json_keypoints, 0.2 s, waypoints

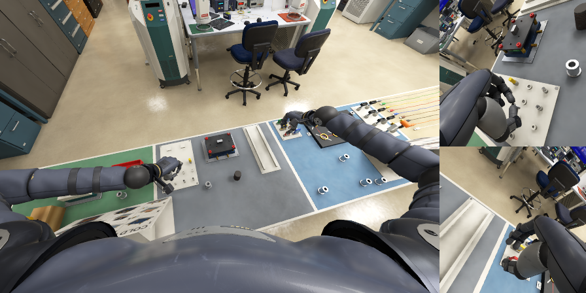R 574 -336 153, 0 0 -100, 97 24 0, 25, tips 15 27 125, 24 67 126, 6 66 125, -10 40 66, -22 39 60. L 360 195 101, 0 0 -100, -88 47 0, 0, tips 17 -35 106, 19 -55 108, 7 -44 69, -10 -41 61, -22 -41 55. Base. Head 0 59. Camera 116 0 735, 52 0 -85, -1 -100 0
{"right": {"points": [574.0, -336.2, 272.8, 552.9, -341.9, 152.7, 596.1, -331.0, 152.9], "thumb": [15.0, 27.0, 124.7], "index": [23.8, 66.9, 125.9], "middle": [6.0, 66.1, 125.3], "ring": [-10.1, 40.0, 65.9], "little": [-21.6, 38.7, 59.6]}, "left": {"points": [360.2, 195.3, 221.1, 351.3, 199.6, 101.1, 369.0, 190.2, 101.1], "thumb": [17.4, -35.1, 106.2], "index": [18.7, -54.6, 107.9], "middle": [6.6, -43.6, 68.7], "ring": [-10.3, -40.7, 60.9], "little": [-21.7, -40.5, 55.0]}, "base": [0.0, 0.0, 0.000], "head": [-0.006, 1.023]}

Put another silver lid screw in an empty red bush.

{"right": {"points": [575.4, -337.0, 271.9, 553.9, -342.7, 151.9, 597.6, -331.7, 152.0], "thumb": [15.3, 26.5, 124.7], "middle": [6.0, 65.9, 125.2], "ring": [-10.1, 40.0, 65.4], "little": [-21.4, 38.7, 59.7]}, "left": {"points": [389.1, 150.1, 228.0, 380.0, 154.1, 108.0, 398.0, 145.3, 108.0], "thumb": [17.6, -37.8, 105.0], "index": [18.9, -52.0, 106.7], "middle": [6.6, -43.5, 68.6], "ring": [-10.5, -40.9, 60.9], "little": [-21.3, -40.5, 54.8]}}
